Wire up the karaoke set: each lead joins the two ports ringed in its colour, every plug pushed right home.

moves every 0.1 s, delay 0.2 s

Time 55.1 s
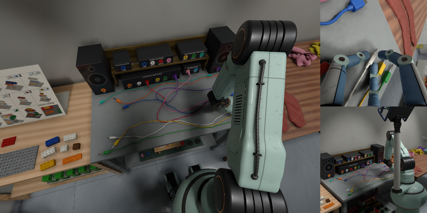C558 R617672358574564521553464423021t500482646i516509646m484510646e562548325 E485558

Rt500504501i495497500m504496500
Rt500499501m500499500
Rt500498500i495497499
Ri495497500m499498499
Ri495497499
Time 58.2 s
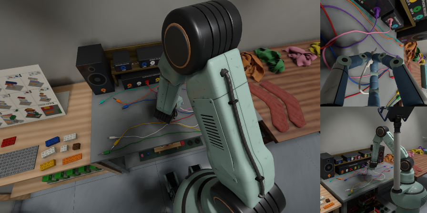C558 R523652365529555578591459495005t500487646i504502645m488508647e517533303 E485558

R451505510502484500500t499507496i499499499m508492495
R452507512501484500500t499508496i498499499
R453509515501484500500t499508496
R455512519502485500500t499508496m508491494
R459514523502486501500t499508496
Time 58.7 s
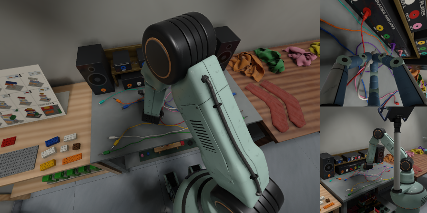C558 R495654369505552585588458521005t500487645i504502645m489508646e509537303 E485558

R464515526501488501500
R472514526500492500500
R479512524500497500500
R486509520
R492506515
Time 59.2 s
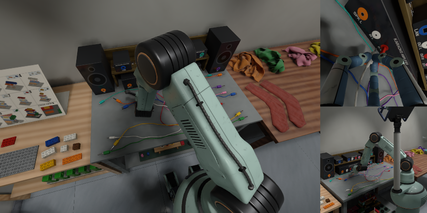C558 R473661381486550585581457539004t500487645i504502645m489508646e504548308 E485558

R497503508t499506497i500499499m507492495
Rt500505498i501500500m505493496
hold
hold
R500500502499500500500
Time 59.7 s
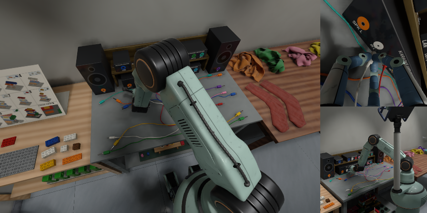C558 R468664388486550585581457539005t500487646i504502645m489508646e502553311 E485558

R500501504497501500500
R500501506496502500500
R499499506496502499500
R498499506
R498500506499501500500
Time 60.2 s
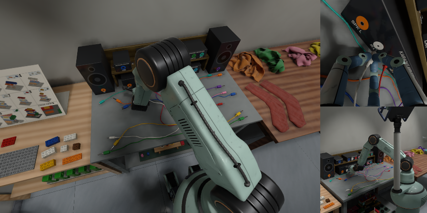C558 R468664390487553584582458540005t500487646i505502645m489508646e503553311 E485558

R498500506
R499500504
hold
hold
R499499503
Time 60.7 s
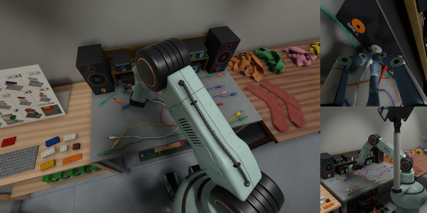C558 R467664393488555582582459539005t500487646i505502645m489507646e503553311 E485558

R498500505
R499500504
Rt500507496i499499500m506493496
R500500502i494497497m507493496
Rt500508496i495498497m508492495
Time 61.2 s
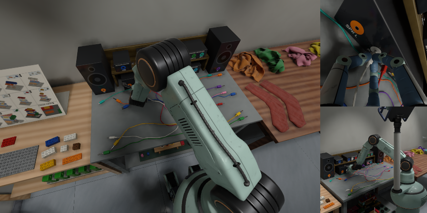C558 R467664394488555582582459539005t500487646i505502645m488507646e503554312 E485558

Rt500510496i493497496m510491494
R499501501t500515492i487493490m517487489
R499501502t500517490i485491488m519486486
Rm520486486
hold
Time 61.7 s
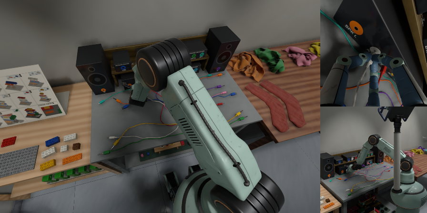C558 R467664394488555582582459539003t500488645i503501644m489507646e503554312 E485558

R500502502i486490489
hold
R499502504
R498503506
R498503507
R498503508
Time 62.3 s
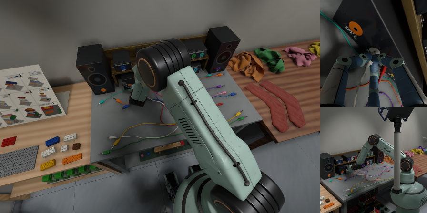C558 R467664395488555583582459539002t500488645i502501644m489507646e503554312 E485558

R498504508
R498504507
Rt500514493i485491489m521488487
hold
hold
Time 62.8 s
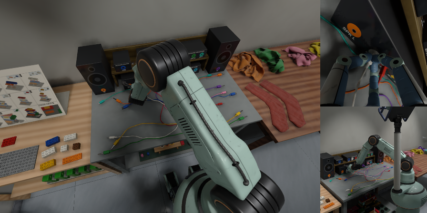C557 R466664397488555583582459539002t500488645i502501643m488507646e503555313 E485558

R500502503t500507496i492495495m511493494
R501500500t500500499i500499500m500499500
R500500499t500498500i502501500m498501500
R500500499t500497500i503503500m496502500
R501500498t500497500i503502500
R501500497
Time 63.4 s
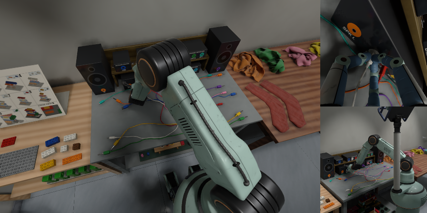C558 R467664395488555583582459539006t500486645i503502644m487509646e503554312 E485558

Rt500499500i508504501
Rt500499501i509505502
Rt500499501i509505502
Rt500498501
R500499499i503502501m499500500
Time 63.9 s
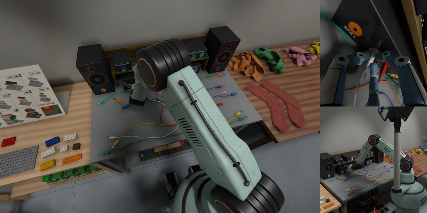C558 R467664395488555582582459539016t500483646i512507645m485510646e503554312 E485558

R501495494
R502491488500499500500i501501501
R502487482500496500500
R501486477500492500500
R500487474500487500500
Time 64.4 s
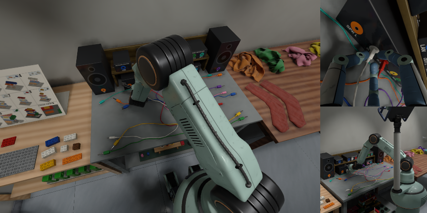C558 R467661391487555582582459541021t500481646i516509646m484510646e504551310 E485558

R499490473500484500500t500497500i502501500m498501500
R497492472499482501500
R496492472499482501500t500498500i502501500
R496493473500482500500
R495494473500482500500
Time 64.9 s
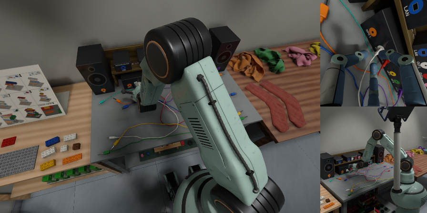C558 R466655376465555576568459561025t500479647i518510647m482510646e509540306 E485558

R494495473500482501500
R494496473500482501500
R493496474499482501500
R493496474499481500500
R494496474500481500500
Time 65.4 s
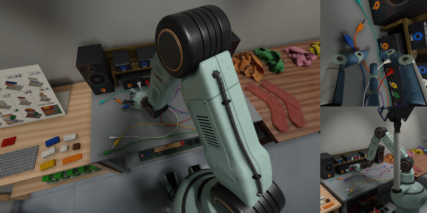C558 R462652360442555560544459580026t500479647i518511647m482511646e515535305 E485558

R493497473500482501500
R492498473499482501500
R492498474499481500500
R493499474500482500500
R492500473500482501500
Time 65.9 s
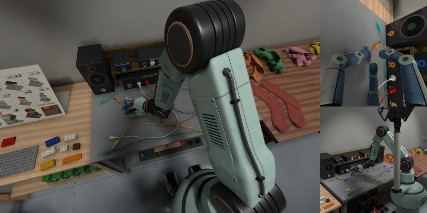C558 R458650344425555536514460591026t500479647i518511647m482511646e519532304 E485558

R492501474499481501500
R493503474499481500500
R493505474500482500500
R492507474500482501500
R492509474499481501500
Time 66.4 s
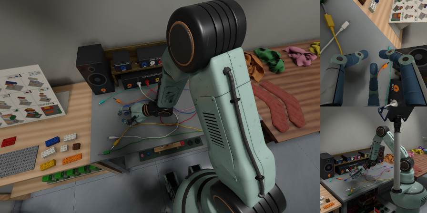C558 R454651329417555508482460590026t500479647i518511647m482511646e520533305 E485558

R492510475499481500500
R492511475500482500500
R492511475500482500500
R492511475499482500500
R492510477499483500500
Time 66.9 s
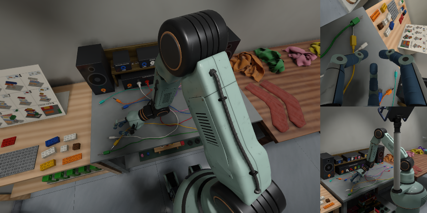C558 R450656313419555479453460578026t500479647i518511647m482511646e516538308 E485558

R492509479500484500500
R493508481500486500500
R494507483499488500500
R495506486499490500500
R497503492
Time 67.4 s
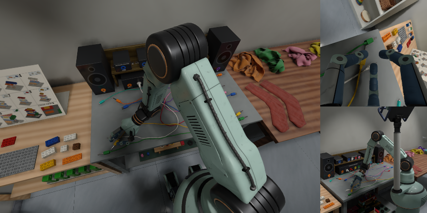C558 R446662301429555456432461561026t500479647i518511647m482511646e510544310 E485558

hold
hold
hold
R494500496
R487501491
R482503487
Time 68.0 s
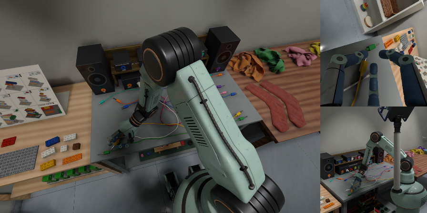C558 R445663298432555451428461557026t500479647i518511647m482511646e507546310 E485558

R480506485
R482511487
R488514492
R494515495
R498514498
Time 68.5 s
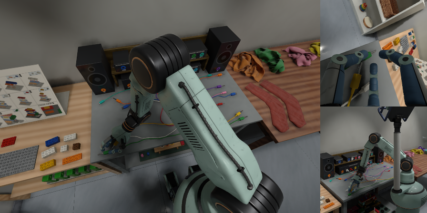C558 R436666291432555451427461557026t500479647i518511647m482511646e500549306 E485558

R499511500
R500508500
hold
R500502500
Rm498499501
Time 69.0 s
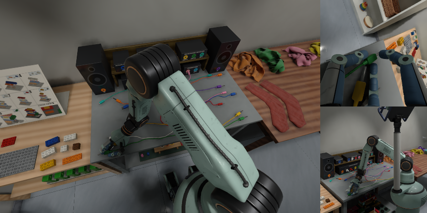C558 R434672290432554451428461557026t500479646i518511647m483511646e497555308 E485558

hold
Rt500504501i495497500m502497501
R500503500
R500504500t500504501m503496501
Rt500505500i495497500m503496500
Rt500499500i495497500m498498500
Ri495497500
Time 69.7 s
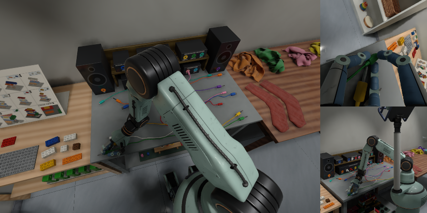C558 R434673290432554451428461557017t500484647i514508647m486511647e497556308 E485558

Ri495497500
Ri495497500
Ri495497499
Rt500501500i496498498m502496499
Rt500505498i493496494m506493496
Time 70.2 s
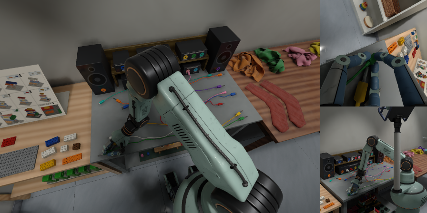C558 R434673290432554451428461557012t500485646i508505648m487511646e497556308 E485558

R500501501t500507497i490495493m509492495
R503495504m508492495
R507488508501502500500
R514484514500507501500t500505498i494497497m506494497
R521484519500512501500t500504498i496498497m505495497
R525485524500515500500
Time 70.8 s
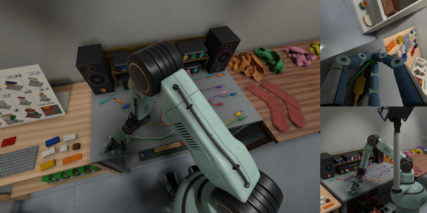C558 R436670293430555453429460559009t500486646i506503646m487510646e499553308 E485558

R528486527500518500500
R529487529500519501500
R529488529500518501500
R529490529500518501500
R529491529500518501500
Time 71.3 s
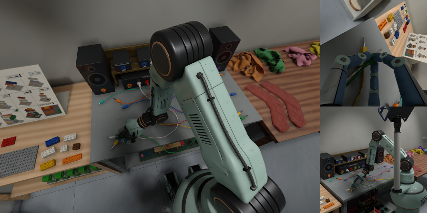C558 R451662308419553477452460578009t500485646i507504646m487510646e512544311 E485558

R529491530500519501500
R528492530501518501500
R528493531501518501500
R528493531500519500500i496498498
R527493530500519500500
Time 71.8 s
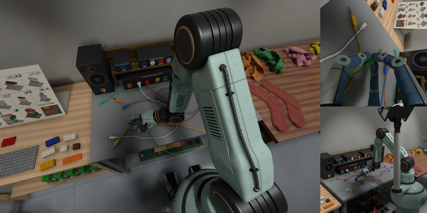C558 R467657325414551506482458589009t500485646i507504646m487510646e524539313 E485558

R527494531501519500500t500505498i495497498m506494497
R527496532501518500500t500506497m507493496
R526498532501518501500t500507497i493496497m508493495
R525500533501518501500
R525502533501519500500
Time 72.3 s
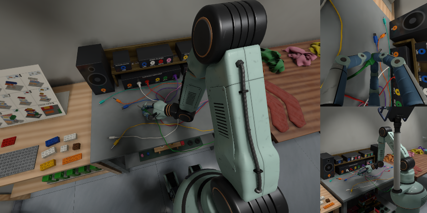C558 R482653343422551536514458590009t500485646i507503646m488510646e533535313 E485558

R525505533501519500500i494497496
R525507534501519500500
R524508534501519500500
R523509534501519500500
R522509533501519500500
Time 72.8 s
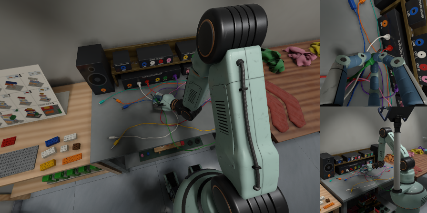C558 R497656363438549561544457579009t500485646i506503646m488509646e536538316 E485558

R522509534501519500500
R521510534501518499500
R519510534501517499500
R516509533501511500500
R513509530500505500500
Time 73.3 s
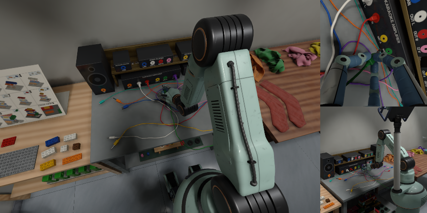C558 R510661382463548579568456559009t500485646i506503646m488509646e535544320 E485558

R508507524i495497497m507492495
R503505518t499506497i497498498m506493496
R500502510t499505498i498499499m505493497
Rm505494497
hold
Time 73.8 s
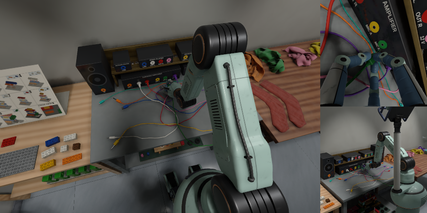C558 R515664396469548582572456553009t500485646i507503646m488509646e537550325 E485558

hold
R499501501500499500500
R499501503
R499501506499498499500
R499500507498497499500
R499500508498497499500
